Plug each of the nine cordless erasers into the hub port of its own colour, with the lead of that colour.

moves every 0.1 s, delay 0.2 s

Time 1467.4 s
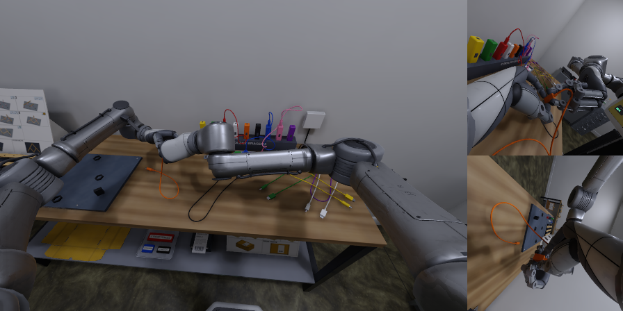C543 R447597360458549576414505450003t516537634i517563636m507549568r489547560e575575324 L446603361549527417414500449006t517463622i520432624m507451568r488453560e379580307 E504542

Rt505538483 Lt499507500m500501506r501503506
Rt505538482 Li498498500m500500506r501503507
Rt505538482 L500499499i499501500m500500507r500502507
Rt505538482 L494497506m500500506r500500505
Rt505538482 L486495514501499501500m500501505r500500503
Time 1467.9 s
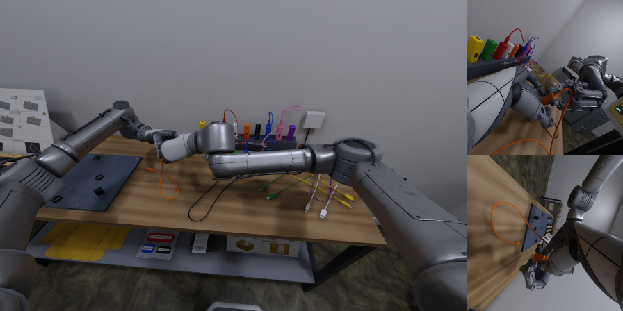C543 R447597360458549576414505450003t516537635i517563636m507549568r489547560e575575324 L446603361549527417414500449015t516471622i518427624m507452575r489456568e379580307 E504542

Rt505538482 L480495517506496504500r500500502
Rt505538482 L478496514511493507500
Rt505538482 L477496510514491509500
Rt505538482 L477497507515490510500
Rt505538482 L478499506514490511500
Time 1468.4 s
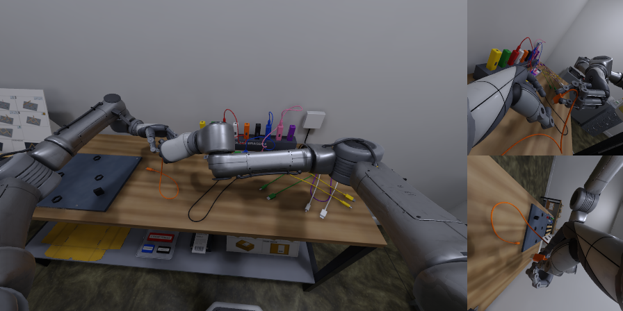C543 R447597360458549576414505450003t516537635i517563636m507549568r489547560e575575324 L436602369553541426419500442014t516471622i518428624m507453580r489457571e377575306 E504542

Rt505538482 L479501506514490512500e481484485
Rt505538482 L479502505513491512500
Rt505538482 L479502504513491512500
Rt505538482 L480503503513490513500
Rt505538482 L480504502513490513500
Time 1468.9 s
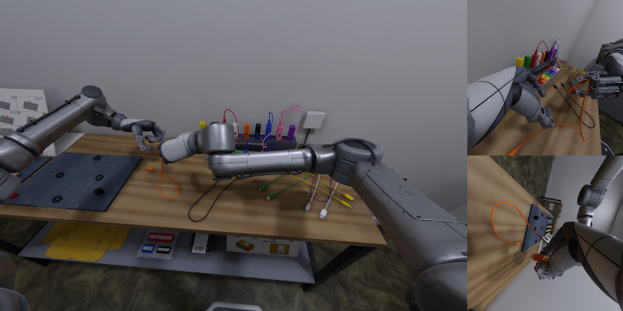C543 R447597360458549576414505450003t516537635i517563636m507549568r489547560e575575324 L424605374552569450431500428014t516471622i518428624m507453580r489457571e366568297 E504542

Rt505538482 L481505502512490514500
Rt505538482 L482506502511490514500
Rt505538482 L483507502511491514500
Rt505538482 L483508501510491514500
Rt505538482 L484510500509490515500
